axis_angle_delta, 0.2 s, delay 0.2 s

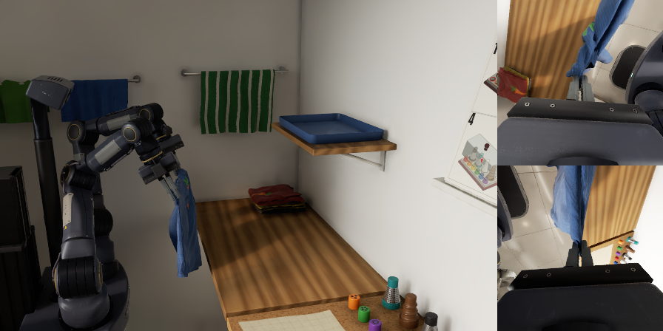R 346 -135 270, 43 -11 -90, 90 0 43, 4. L 374 118 269, 36 -22 -91, -92 -26 -30, 4. Base. Camera 282 -1459 729, 21 94 -27, 98 -22 -1

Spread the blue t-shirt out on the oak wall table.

right position: -0.6 0.6 0.0; rotation: 0.60 0.45 -0.66 0.1; gripper: 0.0
left position: -0.6 0.7 0.0; rotation: 0.81 -0.11 -0.58 0.1; gripper: 0.2
base: 0.6 -0.8 0.0
